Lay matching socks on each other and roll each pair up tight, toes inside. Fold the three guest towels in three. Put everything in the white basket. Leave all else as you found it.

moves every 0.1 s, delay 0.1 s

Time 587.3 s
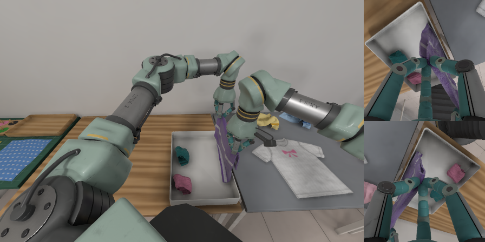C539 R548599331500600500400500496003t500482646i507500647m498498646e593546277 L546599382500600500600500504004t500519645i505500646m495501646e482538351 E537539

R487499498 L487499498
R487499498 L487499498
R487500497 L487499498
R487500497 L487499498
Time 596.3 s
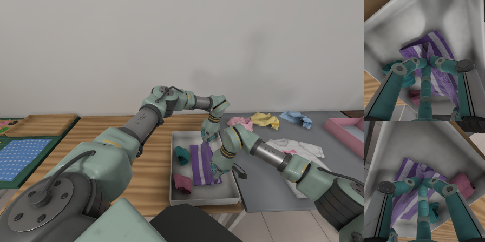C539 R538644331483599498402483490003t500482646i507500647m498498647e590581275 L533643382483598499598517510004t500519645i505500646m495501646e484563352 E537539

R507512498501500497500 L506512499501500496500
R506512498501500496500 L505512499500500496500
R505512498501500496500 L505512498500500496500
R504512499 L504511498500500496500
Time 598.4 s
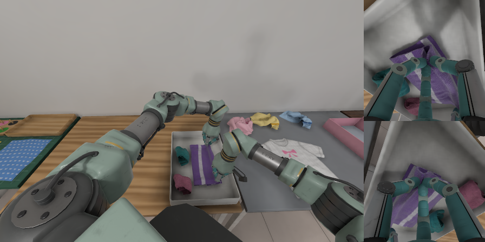C539 R541649331487599498401487490003t500482646i507500647m498498646e589583275 L536649382487599499599513510004t500519645i505500646m495501646e484567351 E537539

R493484498501500504500 L493484498500500504500
R492484498 L491484498
R491485498 L490484498
R490485498 L489484498
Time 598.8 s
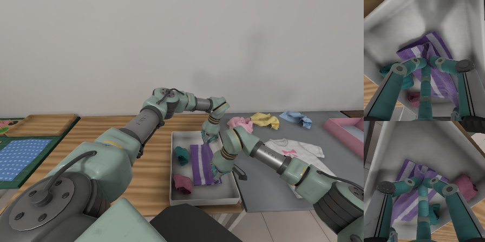C539 R539645331483599499402483490003t500482646i507500647m498498647e590583275 L533645382483599498598517510004t500519645i505500646m495501646e484564352 E537539

R488485498 L489485498
R488485498 L488486498
R488485498 L488485498
R488486498 L487486497
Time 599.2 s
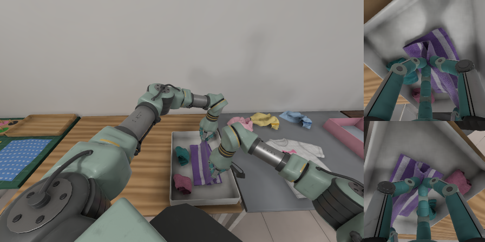C539 R535640331483598499402483490003t500482646i507500647m498498647e589580276 L530640382483599499598517510004t500519645i505500646m495501646e480560353 E537539

R488488498 L487487497
R487489498500500499500 L487488498500500499500
R486489498500500497500 L487488498500500497500
R485489498500501496500 L486489498500500496500
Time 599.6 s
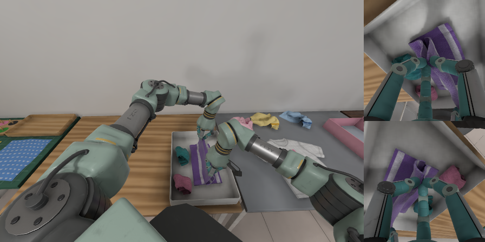C539 R531637331483599499402483490003t500482646i507500647m498498647e587579278 L526637382483599499598517510004t500519645i505500646m495501646e475557354 E537539

R485489498500501495500 L485489497500500496500
R485490497500501495500 L485489497500500496500
R484490497501500495500 L485490498500500495500
R484491497501500496500 L485491498500500495500
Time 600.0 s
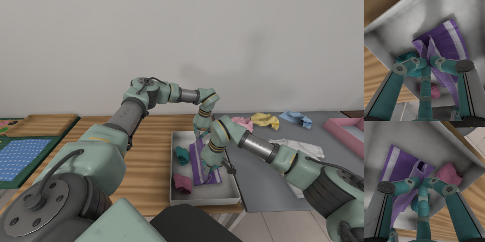C539 R527634331488599499401488490003t500482646i507500647m498498647e583575280 L522634381488599499599512510004t500519645i505500646m495501646e468556355 E537539

R483493498501500496500 L484493498500501495500
R483495498500501496500 L483494497501501496500
R482496498500501495500 L482495497501501496500
R480496498500501495500 L481496497501500496500
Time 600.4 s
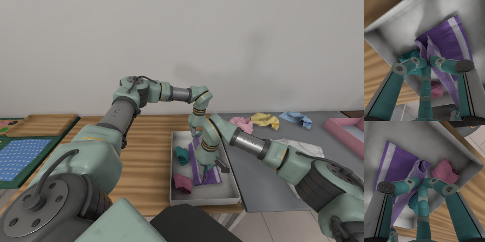C539 R522633331493600500401493491003t500482646i507500647m498498646e579573283 L517632381493600499599507509004t500519645i505500646m495501646e459555355 E537539

R479497498501500496500 L481497498500500496500
R481497498501500496500 L482497498500500496500
R485498497501500496500 L486498498500501496500
R491501498 L491501498
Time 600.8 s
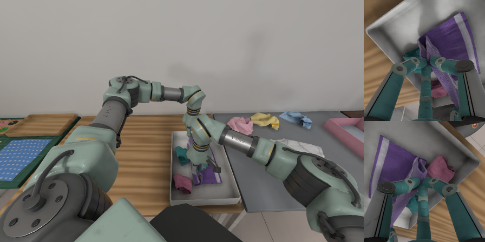C539 R517630329497600500400497491003t500482646i507500647m498498646e573569284 L512630380497600500600503509004t500519645i505500646m495501646e452553353 E537539

R496503498 L497503498500500498500
R501506498 L501506498
R503507498 L503507499
hold
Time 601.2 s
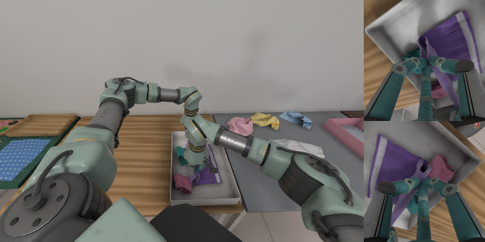C539 R515631329500600500400500491003t500482646i507500647m498498646e571569285 L511631380499600499600501509004t500519645i505500646m495501646e449554353 E537539

R502503498
hold
hold
hold
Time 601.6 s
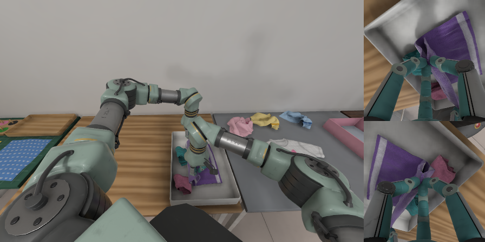C539 R515635330499600500400499491003t500482646i507500647m498498646e570572286 L511635381500600499600500509004t500519645i505500646m495501646e448557354 E537539

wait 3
R502499499 L503499498
R504499499500501500500 L505500498501501501500
R508500499500501501500 L508501498
R510501499500501502500 L510501499501501502500
R513501499500500503500 L512502499500500503500
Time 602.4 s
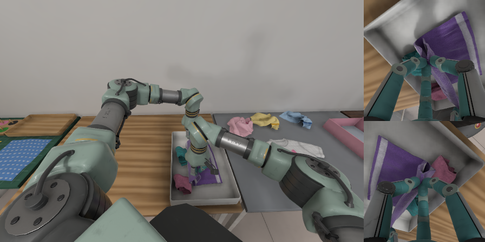C539 R517633329499600500400499492003t500482646i507500647m498498646e572570284 L513633380499600500600501508004t500519645i505500646m495501646e451555353 E537539

R514502499500500503500 L514502499500500504500
R515502499500500504500 L515502498500500504500
R515502499499500504500 L515502499500499504500
R515502499499499504500 L514502499500499504500
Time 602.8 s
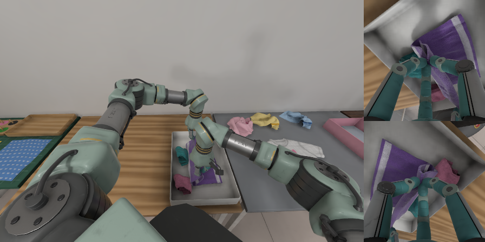C539 R520636331496600500400496492003t500482646i507500647m498498646e575574284 L516636381496600500600504508004t500519645i505500646m495501646e456557355 E537539

R516503499500499504500 L514502499
R516504499500499504500 L514503499500499503500
R516504499 L514504499500500503500
R515504499500500503500 L513504499500500504500
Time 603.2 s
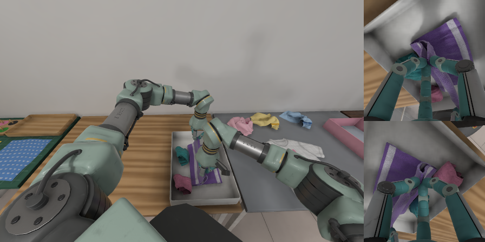C539 R525637331492600499401492491003t500482646i507500647m498498646e580576282 L520637381492600499599508509004t500519645i505500646m495501646e462558355 E537539

R514505499500500503500 L513505499500500504500
R514506499500500504500 L513505498500499504500
R514507499500499504500 L513506498500499503500
R514507499 L513507498500499503500
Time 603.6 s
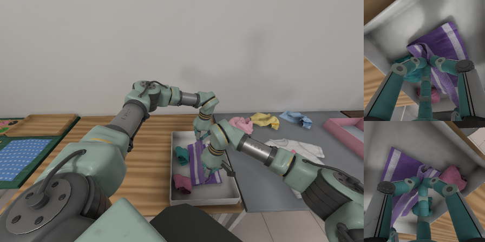C539 R529639331488599499401488491003t500482646i507500647m498498646e583578280 L524639382488599499599512509004t500519645i505500646m495501646e469559354 E537539

R513508499500499502500 L513508499
R513508499 L512508499
R513509499 L512508499
R512509499 L512508499
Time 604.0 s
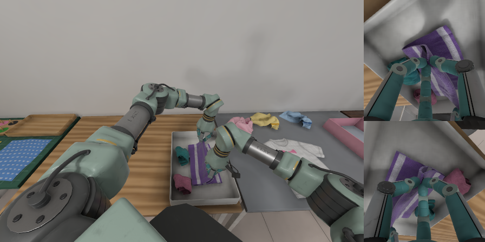C539 R533642331486599499402486490003t500482646i507500647m498498647e586580278 L528642382485599499598515510004t500519645i505500646m495501646e476561354 E537539

R511509498500500499500 L512509499
R511509498 L511509499501500499500
R511510499 L510510499
R511510499500500498500 L510510498501500498500
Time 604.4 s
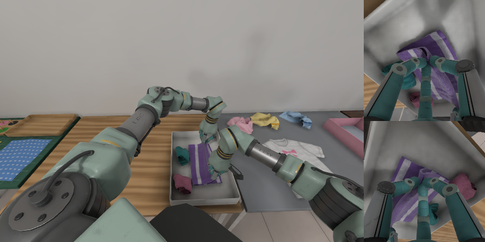C539 R536645331486599499402486490003t500482646i507500647m498498647e588581276 L531645382485599499598515510004t500519645i505500646m495501646e480563353 E537539

R510510499500500497500 L509510498501500497500
R509511499501500495500 L509510498501500495500
R508511499501500494500 L508510499500500494500
R507511499501500494500 L507510499500500494500
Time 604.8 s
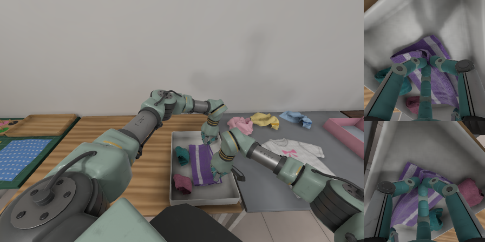C539 R540649332489599499401488490003t500482646i507500647m498498647e588582276 L534649382488599499599512510004t500519645i505500646m495501646e482566352 E537539

R507509499501500494500 L506510499500500494500
R506508498501500495500 L505509498501500495500
R505506498501500496500 L504506498501500496500
R503504498 L503503498501500497500
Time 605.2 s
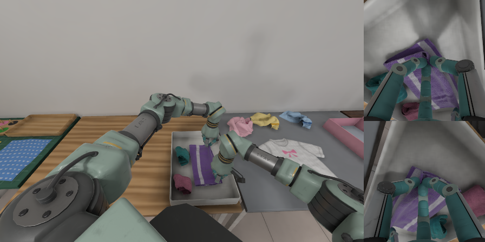C539 R542652332495600500401495490003t500482646i507500647m498498646e587583276 L537653382494600499599506510004t500519645i505500646m495501646e481569352 E537539

hold
hold
hold
hold
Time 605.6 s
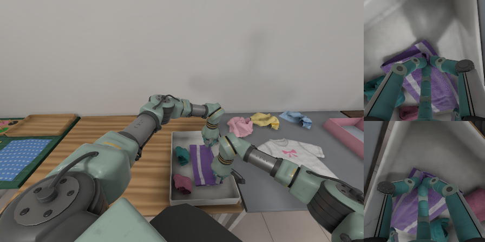C539 R543654332497600500401497490003t500482646i507500647m498498646e587583276 L538654382497600500599503510004t500519645i505500646m495501646e480570352 E537539

R500500499 L500499498
R500501499500500499500 L500501498
R500503499 L500503499500500499500
R501504498500500498500 L501504499
R501505498 L501504499500500498500
R501505498 L501504498
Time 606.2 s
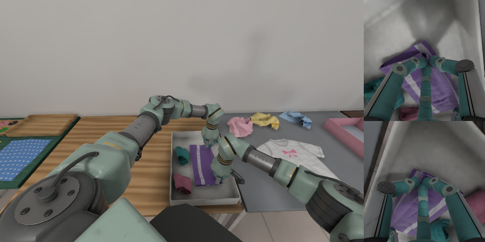C539 R543655332498600500401498490003t500482646i507500647m498498646e586584276 L538655382497600500599503510004t500519645i505500646m495501646e480571352 E537539

R501505499500500499500 L501504498500500498500
R501504499500500498500 L500504498
R500503499 L500503499
hold
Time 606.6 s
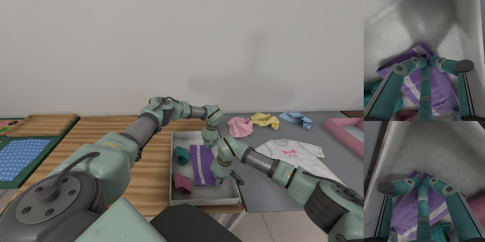C539 R543657332499600500401499490003t500482646i507500647m498498646e585585276 L538657382499600500599501510004t500519645i505500646m495501646e480572351 E537539

hold
L500499498
R501499498
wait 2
Rt500515493i478491485m519492485 L500498498t500488495i480509486m519507487
R500498499t500507497i491499493m505500494 L500497498t500494498i494501494m506499495
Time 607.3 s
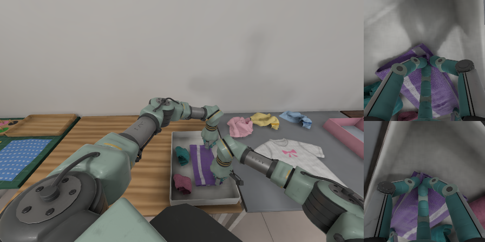C539 R543657332500600500401500490003t500482646i507500647m498498646e585585277 L538657383500600500599500510004t500519645i505500646m495501646e480573351 E537539

R500497499t500498499i507508498m489510499 Lt500502500i510491499m490490500
Rt500495501i512511500m483512501 L500496498t500505501i515488500m484487501
R500496498t500493501i514510500m481513501 L499495498t500506502i517489501m482487502
R500495498i510506501m487508501 L499494498i511493502m488492502
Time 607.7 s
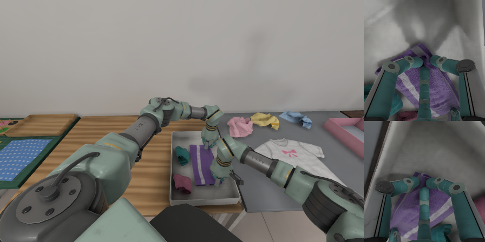C539 R543657332500600500401500490018t500480646i514508646m488507646e585584277 L538657382500600500599500510020t500522646i514492645m486492645e480573351 E537539

R500494498t500498500i504502500m495503500 L499493498t500501501i504498501m495497501
R500492499i501500501 L500493498
R500491499 L500491499m501501500
R500489498 L500489498
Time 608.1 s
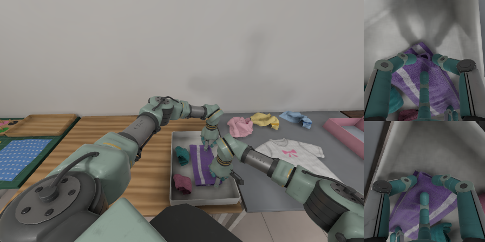C539 R543656332500600500401500490031t500476646i520512646m479512646e585584277 L538656382500600500599500510034t500524647i521488647m478487647e479572352 E537539

R500486498 L499485498
R499482498 L499482498
R498478499 L497478499
R496475499 L496475499
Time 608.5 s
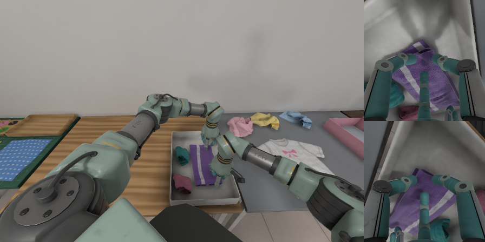C539 R543652332500600500401500490031t500476646i520512647m480512646e586582277 L538652382500600500599500510033t500524647i521488647m479488647e478570352 E537539

R494473498m500500501 L494472498
R492471498 L492470498
R489470498 L489470497
R486470498 L486469498
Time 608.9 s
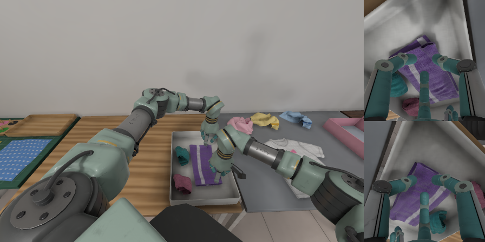C539 R541644332500600500401500490031t500476646i520512647m479512647e587577278 L536644382500600500599500510033t500524647i521488647m479488647e475565353 E537539

R484470498 L484470498
R483472497 L482471498
R482475497 L482475497
R483479497 L483479497
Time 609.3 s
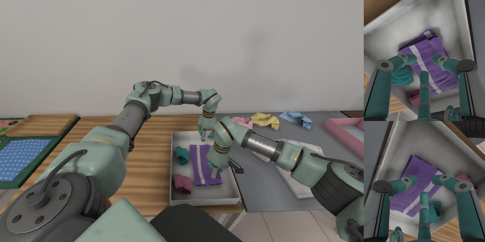C539 R537635331500600500401500490031t500476646i520512647m480512647e585571280 L531635382500600500599500510033t500524647i521488647m479488647e469559354 E537539

R488486498 L488486498
hold
hold
hold
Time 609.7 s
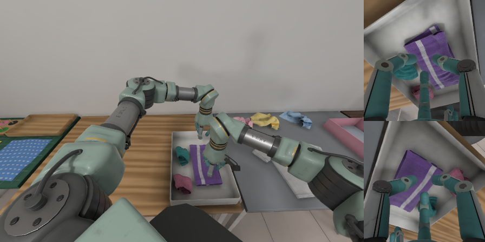C539 R533631331500600500401500490031t500476646i520512647m480512647e583568282 L528631382500600500599500510033t500524647i521488647m479488647e465556355 E537539

L500498498
hold
hold
B498502500
B495506500
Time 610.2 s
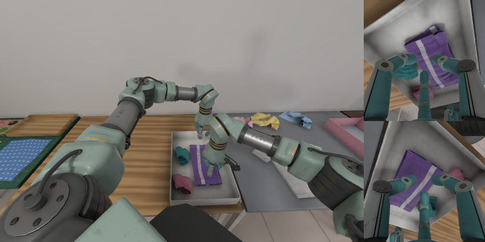C539 R533631331500600500401500490031t500476646i520512647m480512647e583568282 L528631382500600500599500510033t500524647i521488647m479488647e464556355 E537539

B490512500
B486517500
L497498499500500499500 B482522500
B478526500
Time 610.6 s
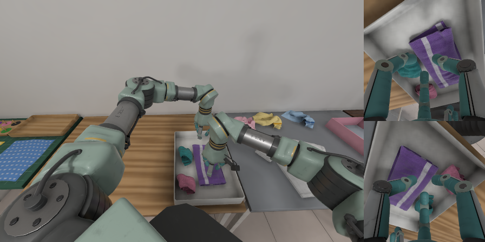C539 R528632329500600500400500490031t500476646i520512647m480512647e578569280 L523632380499600500599501510033t500524647i521488647m479488647e460556353 E537539

B474531500
B471535500
B468539500
B465543500
